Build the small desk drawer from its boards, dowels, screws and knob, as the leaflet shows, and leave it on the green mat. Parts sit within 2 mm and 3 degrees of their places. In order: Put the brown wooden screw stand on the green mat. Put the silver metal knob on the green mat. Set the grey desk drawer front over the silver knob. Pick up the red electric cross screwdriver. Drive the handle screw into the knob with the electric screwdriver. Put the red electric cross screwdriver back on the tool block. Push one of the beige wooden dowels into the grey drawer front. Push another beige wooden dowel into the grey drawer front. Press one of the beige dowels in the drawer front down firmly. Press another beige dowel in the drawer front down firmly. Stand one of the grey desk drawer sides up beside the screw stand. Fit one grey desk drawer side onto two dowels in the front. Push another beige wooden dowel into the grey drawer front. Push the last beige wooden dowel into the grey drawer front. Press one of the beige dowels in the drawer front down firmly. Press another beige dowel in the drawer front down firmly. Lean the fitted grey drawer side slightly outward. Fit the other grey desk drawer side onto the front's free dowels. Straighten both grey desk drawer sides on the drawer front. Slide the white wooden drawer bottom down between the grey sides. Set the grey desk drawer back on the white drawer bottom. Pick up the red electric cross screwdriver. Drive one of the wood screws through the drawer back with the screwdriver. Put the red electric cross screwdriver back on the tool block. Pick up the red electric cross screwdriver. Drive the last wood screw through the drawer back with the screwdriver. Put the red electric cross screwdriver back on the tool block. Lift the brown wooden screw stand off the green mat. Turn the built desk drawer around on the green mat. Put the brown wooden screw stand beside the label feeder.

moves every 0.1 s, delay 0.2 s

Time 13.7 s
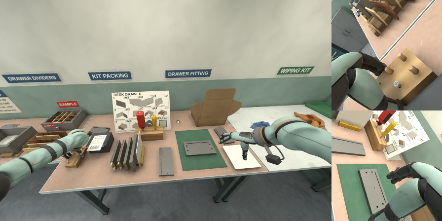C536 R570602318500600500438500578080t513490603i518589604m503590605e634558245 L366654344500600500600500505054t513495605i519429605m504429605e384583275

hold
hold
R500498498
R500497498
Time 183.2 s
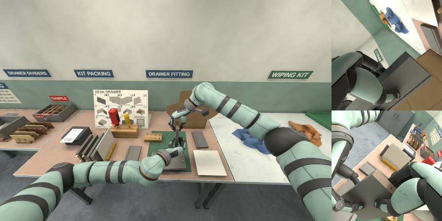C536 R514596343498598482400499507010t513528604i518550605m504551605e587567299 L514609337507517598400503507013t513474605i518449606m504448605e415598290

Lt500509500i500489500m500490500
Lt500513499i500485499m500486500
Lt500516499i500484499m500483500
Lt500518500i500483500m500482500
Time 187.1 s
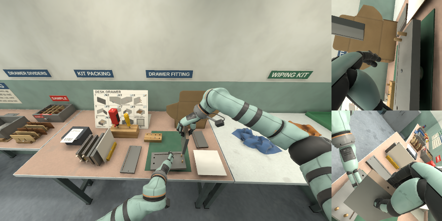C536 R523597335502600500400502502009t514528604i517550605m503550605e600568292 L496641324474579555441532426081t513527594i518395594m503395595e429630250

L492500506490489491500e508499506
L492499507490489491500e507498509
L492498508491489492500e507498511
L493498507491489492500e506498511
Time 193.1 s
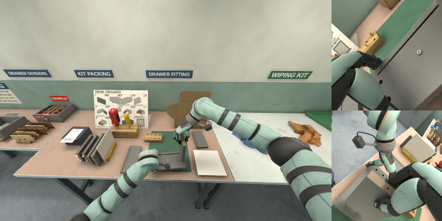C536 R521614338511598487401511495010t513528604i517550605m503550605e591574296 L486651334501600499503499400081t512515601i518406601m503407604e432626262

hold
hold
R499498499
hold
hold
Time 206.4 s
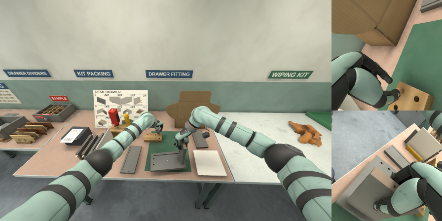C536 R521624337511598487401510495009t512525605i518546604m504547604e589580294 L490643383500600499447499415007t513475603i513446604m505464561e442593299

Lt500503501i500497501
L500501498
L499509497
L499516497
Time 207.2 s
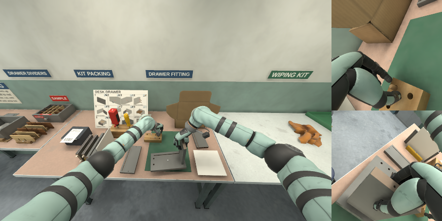C536 R521624337511598487401510495009t512525605i518546604m504547604e589580294 L490648383500600500447500415011t513477604i513444605m505464562e444594298

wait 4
Lt500495500i500505500
hold
Li500505500
Rt502516495i500493497m500496498 Lt499496500i500506500
Lt499496500i500505500
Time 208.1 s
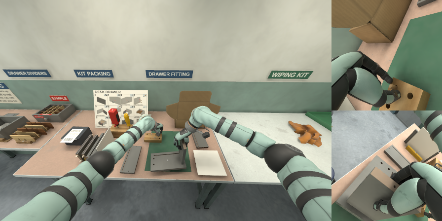C536 R521624337511598487401510495009t512525605i518546604m504547604e589580294 L490648383500600500447500415006t513474604i513447606m505464562e444594298

Lt500496500i501506500
Li501505499
R499499499 Lt501497499i501505498
L499498498t501493497i501508496m500500498
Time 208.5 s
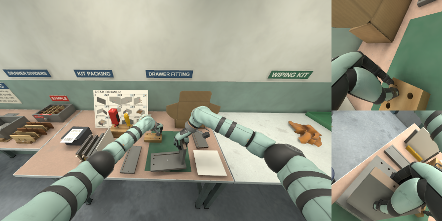C536 R521624337511598487401510495009t512525605i518546604m504547603e589580294 L490648383500600500447500415000t512470605i513452606m505464562e444594298

Lt501492497i501508497m500500497
Lt500491497i501508497
Lm500500497
Lt501492498
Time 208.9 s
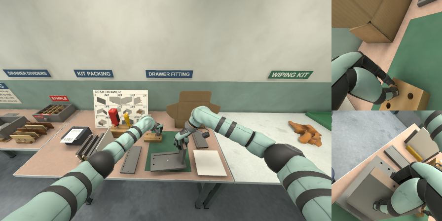C536 R521624337511598487401510495009t512525605i518546604m504547603e589580294 L490648382500600500447500415000t513470604i514454605m505464560e444594298

L500498498m500500497
hold
L499493496
L498483494500501500500m500500498
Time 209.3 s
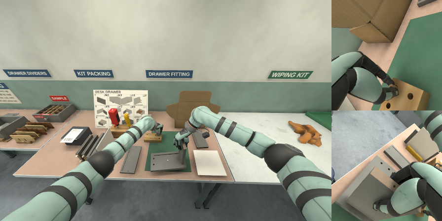C536 R521624337511598487401511495009t512525605i518546604m504547603e589580294 L490648382500600500447500415000t512470604i514454605m505463557e444594298

L497480484500505500500
L495483468500510500500
L494487456500514500500m500499498e464519483
L493490453500515500500
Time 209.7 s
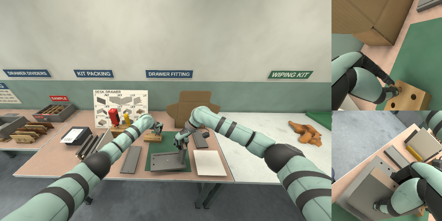C536 R521624337511598487401510495009t512525605i518546604m504547603e589580294 L489643379500600500444500417000t513470604i514454605m505463555e439596297

L493493453499515500500
L493493453499515500500
L493493453499515501500
L494493453499516501500
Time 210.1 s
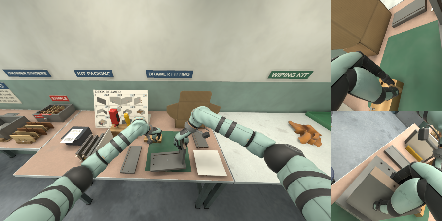C536 R521624337511598487401511495009t512525605i518546604m504547603e590580294 L487639360500600501428501430000t513470604i514454605m505462553e423604289

L495493458499514500500
L495495468499510500500
L497497480499507500500
L499498491
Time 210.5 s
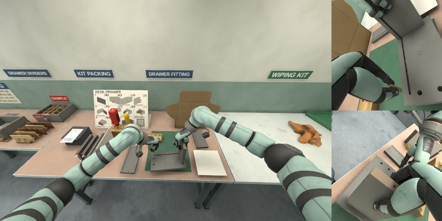C536 R521624337511598487401510495009t512525605i518546604m504547603e589580294 L484636341499600502415500448000t513470604i514454605m505462553e412607281

hold
hold
hold
hold
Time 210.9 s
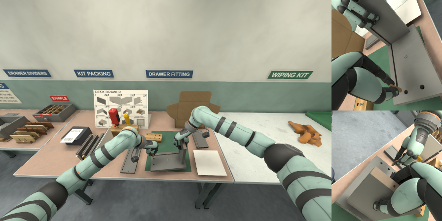C536 R521624337511598487401511495009t512525605i518546604m504547603e589580294 L483636336499600501412500453000t513470604i514454605m505462553e409607279

L500499500
hold
hold
hold
L501503499
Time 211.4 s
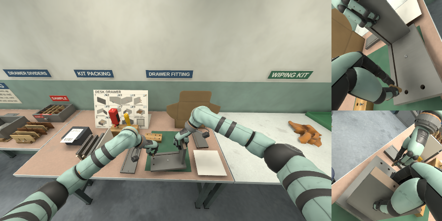C536 R521624337511598487401511495009t512525605i518546604m504547603e589580294 L483636336499600501412500453000t513470604i514454605m505462553e409607279

L501507498
L500507498
L500506499
L500503499
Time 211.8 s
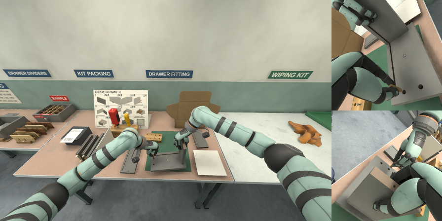C536 R521624337511598487401511495009t512525605i518546604m504547603e589580294 L484638336499600501412500453000t513470604i514454605m505462553e409608279

L500501499
hold
hold
hold
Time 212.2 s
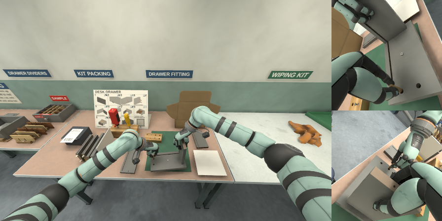C536 R521624337511598487401511495009t512525605i518546604m504547603e589580294 L484640336499600501412500453000t513470604i514454605m505462553e410609278

L499500499
hold
L500500499
L500501500
hold
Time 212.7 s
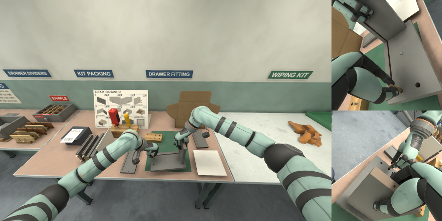C536 R521624337511598487401511495009t512525605i518546604m504547603e589580294 L484640336499600501412500453000t513470604i514454605m505462553e410609278

L501500499
L501500499
L499500500
Rt502516495i499492497 L499500499
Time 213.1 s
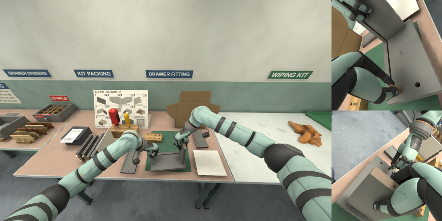C536 R521624337511598487401511495009t512525605i518546604m504547603e589580294 L484641336499600501412500453000t513470604i514454605m505462553e410609278

L500500498
L500500498t502491497i501507498
L500501499
L500501499
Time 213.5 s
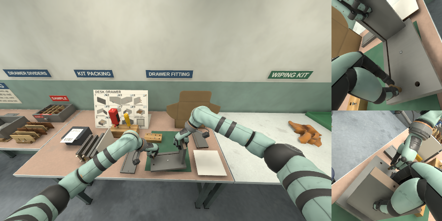C536 R521624337511598487401511495009t512525605i518546604m504547603e589580294 L484642336499600501412500453000t513470604i514454605m505462553e410609277

L500501499
hold
hold
L500498499
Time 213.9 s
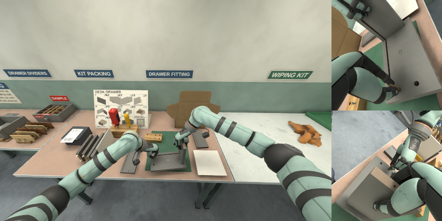C536 R521624337511598487401511495009t512525605i518546604m504547603e589580294 L484642336499600501412500453000t513469604i513453606m505462553e410610277

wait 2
Lt502493498i502509497
Lt501494498i501508497
L500500499t500497499i500503499
L501501499t499500500i500499500
Lt500501500i500498500
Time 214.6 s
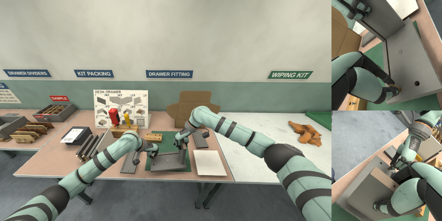C536 R521624337511598487401511495009t512525605i518546604m504547603e589580294 L484642336499600501412500453000t513469604i514453606m505462553e410610277

L500500499t501502500i500498500
Lt500502500i499498500
Lt500504500i499495500
Lt500506500i499493500m500499503
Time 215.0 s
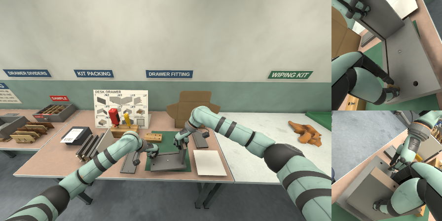C536 R521624337511598487401511495009t512525605i518546604m504547603e589580294 L484643336499600501412500453002t513471604i513451606m505462553e410610277

Lt500504500m500500504
Lm500503505
Lt500501500m500501505
Lm500499503
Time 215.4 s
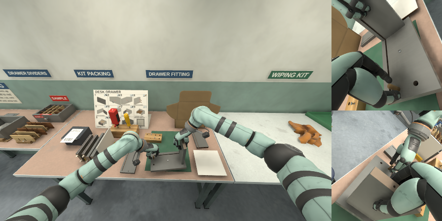C536 R521624337511598487401511495009t512525605i518546604m504547603e589580294 L484643336499600501412500453010t513476604i512445606m505462556e410610277

Lm500499503
hold
L500498499m500501502
L499492503
L497485509500499500500
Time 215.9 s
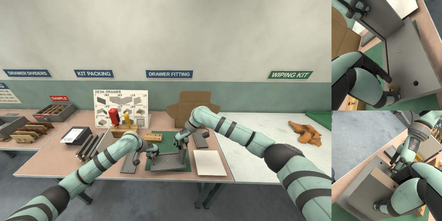C536 R521624337511598487401511495009t512525605i518546604m504547603e589580294 L484643336499600501412500453011t513477604i512444606m506463561e410610277

L492488522500496500500
L487495536500494500500
L485501543500493500500
L484503545500492499500
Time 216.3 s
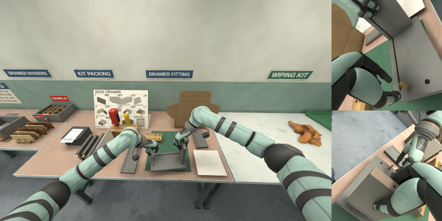C536 R521624337511598487401511495009t512525605i518546604m504547603e589580294 L482639342499600501413500451011t513477604i512444606m506464562e411607280

L484503545500492499500
L484503544501493500500
L485503544501493500500
L485502545501492500500
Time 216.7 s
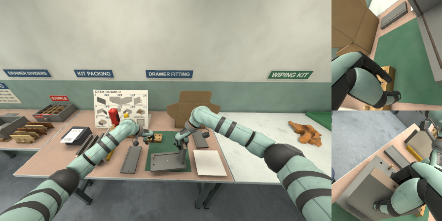C536 R521624337511598487401511495009t512525605i518546604m504547603e589580294 L475640361500600499419500441011t513477604i512444606m506464562e416602288

L487502537501494500500
L491501526501496501500
L495500514501497501500
L498499504
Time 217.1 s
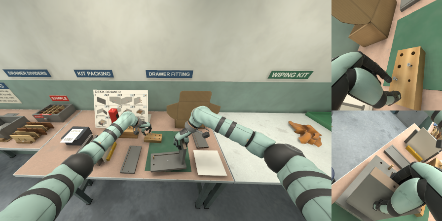C536 R521624337511598487401511495009t512525605i518546604m504547603e589580294 L469642380501600499425500434011t513477604i512444606m506464562e427593297

hold
hold
hold
hold
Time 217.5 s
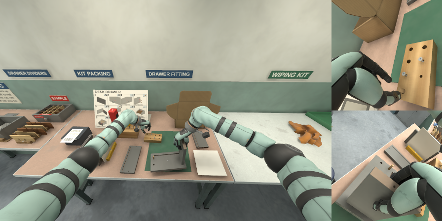C536 R521624337511598487401511495009t512525605i518546604m504547603e589580294 L468643384500600500427500432011t513477604i512444606m506464562e431590300

L500498498
L500498497
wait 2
L500508497
L500517497
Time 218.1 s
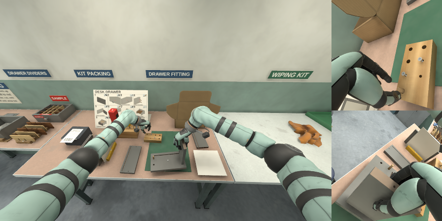C536 R521624337511598487401511495009t512525605i518546604m504547603e589580294 L468643384500600500427500432011t513477604i512444606m506464562e430591299

L500512497
hold
L500498498
hold
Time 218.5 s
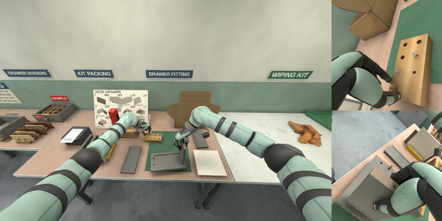C536 R521624337511598487401511495009t512525605i518546604m504547603e589580294 L468648383500600500427500432011t513477604i512444606m506464562e432591299

L500498498t500498500i501505499
Lt500496500i501507499
Lt500496500i501506500
Lt500496500i500504500
Lt500496500i500504500
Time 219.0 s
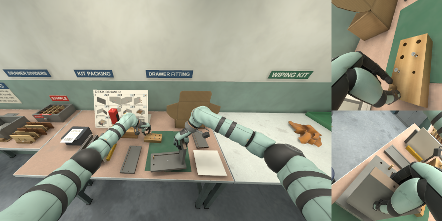C536 R521624337511598487401511495009t512525605i518546604m504547603e589580294 L468648383500600500427500432006t513474604i513449605m506464562e433592299

Lt500496500i500505500
Lt500496500i501505500
Lt500499499i500502499
Lt500495498i501505497m500500499
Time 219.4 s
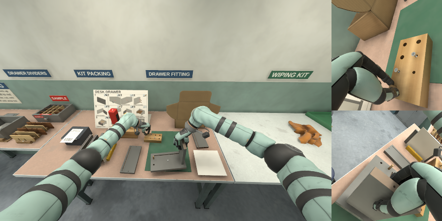C536 R521624337511598487401511495009t512525605i518546604m504547603e589580294 L468648383500600500427500432000t513471605i513453606m506464562e433592299

Lt501493498i501506497m500500497
Li501506498
Lt501493498m500500497
Li501507498m500500497
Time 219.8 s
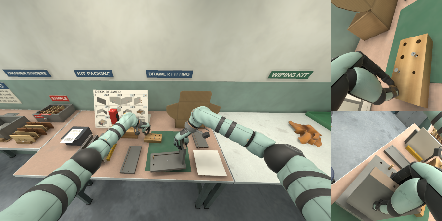C536 R521624337511598487401511495009t512525605i518546604m504547603e589580294 L468648383500600500427500432000t513470604i514454605m506464560e432592299

hold
Lm500500497
hold
L500496498m500500497
L500487495
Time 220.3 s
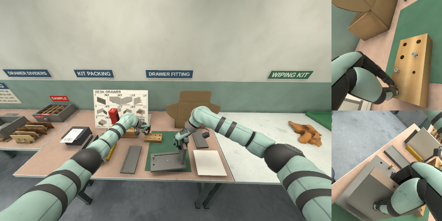C536 R521624337511598487401511495009t512525605i518546604m504547603e589580294 L468648383500600500427500432000t513469604i514454605m506463557e432592299

L500476490500502500500
L500471475500506500500t501493498m500499499
Rt501516495i499491496 L499471461500510499500
L499473453499511499500
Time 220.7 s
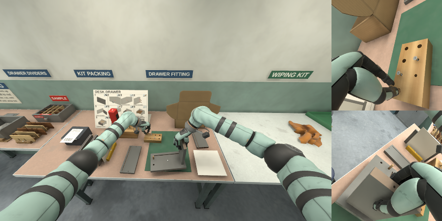C536 R521625337511598487401510495009t512525605i518546604m504547603e589580294 L468643382500600500426500433000t513469604i514454605m506463554e428593298

L500475451499512500500
L504480451499513500500
L509486451498513499500
L517496452498513499500
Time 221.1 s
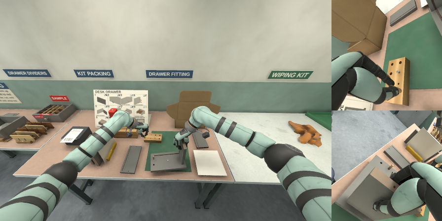C536 R521624337511598487401511495009t512524605i517545604m504547603e590580294 L468632363500600501417500445000t513469604i514454605m506462553e412598289

L523506454498513500500
L526511456498513500500
L527513458498513499500e507516490
L523511466499511499500
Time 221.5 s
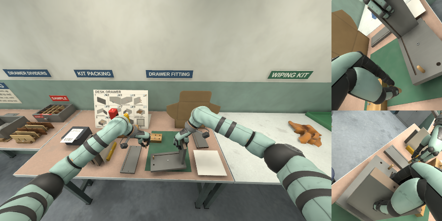C536 R521625337511598487401511495009t512524605i517545604m504547603e590580294 L474630343500600500408500462000t513469604i514454605m506462553e405601282

L516507476499507500500
L508503486499504500500
hold
hold
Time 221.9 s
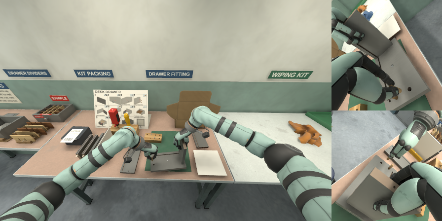C536 R521624337511598487401511495009t512524605i517545604m504547603e589580294 L484635328500600498403499476000t513469604i514454605m506462553e407606279

hold
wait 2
L500499500
hold
L501499500
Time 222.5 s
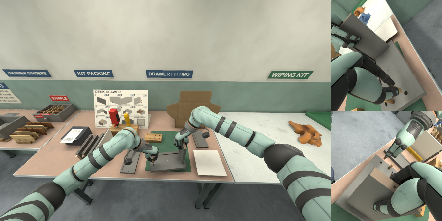C536 R521624337511598487401511495009t512524605i517545604m504547603e589580294 L484635327500600498403500478000t513469604i514454605m506462553e407607278

hold
hold
L500503498
L500508498
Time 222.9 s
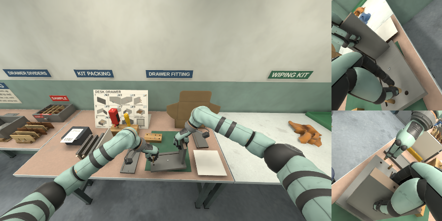C536 R521624337511598487401511495009t512524605i517545604m504547603e589580294 L484636327500600498403500478000t513469604i514454605m506462553e408607279

L500508498
L500506498
L500504499
hold
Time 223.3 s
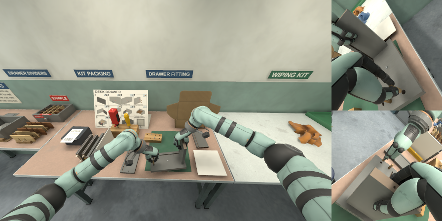C536 R521624337511598487401511495009t512524605i517545604m504547603e589580294 L484638327500600498403500478000t513469604i514454605m506462553e408608277

hold
hold
L501500499
L501501499
L501501499
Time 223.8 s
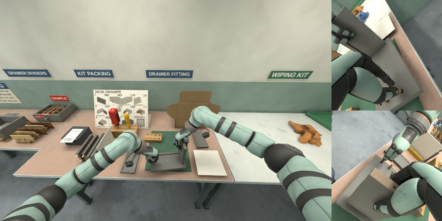C536 R521624337511598487401511495009t512524605i517545604m504547603e589580294 L484640327500600498403500478000t513469604i514454605m506462553e408609277

hold
L501500499
L501500500
L500500500
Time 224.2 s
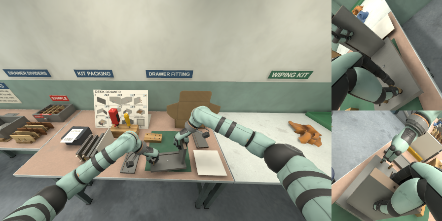C536 R521624337511598487401511495009t512524605i517545604m504547603e589580294 L485641327500600498403500478000t513469604i514454605m506462553e409609277

L499500500
L499500499
L500501498
hold
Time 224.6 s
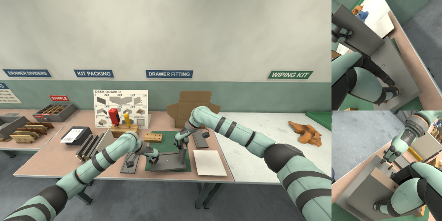C536 R521624337511598487401511495009t512524605i517545604m504547603e589580294 L485641327500600498403500478000t513470604i514454605m506462553e409609277

L500501499
L500502500
hold
L501501499
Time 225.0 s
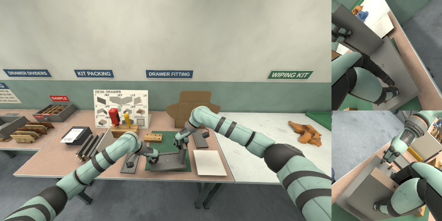C536 R521624337511598487401511495009t512524605i517545604m504547603e589580294 L485642327500600498403500478000t513470604i514454605m506462553e409610276

hold
hold
Lt499498500i500501500
Lt499497499i500502499
